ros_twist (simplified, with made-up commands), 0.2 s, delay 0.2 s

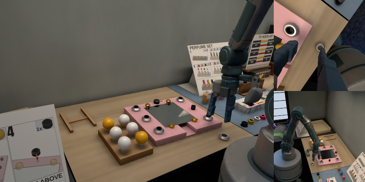R 315 -86 83, -14 2 -99, -94 -31 12, 57. Base. Camera -226 569 514, 83 -40 -39, -42 -91 4

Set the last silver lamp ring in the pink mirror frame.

twist: {linear: {x: -0.004, y: -0.005, z: -0.055}, angular: {x: 0.08, y: -0.02, z: 0.25}}
gripper: {position: 0.057}
cmd_vel: {linear: {x: 0.000, y: 0.000}, angular: {z: 0.00}}
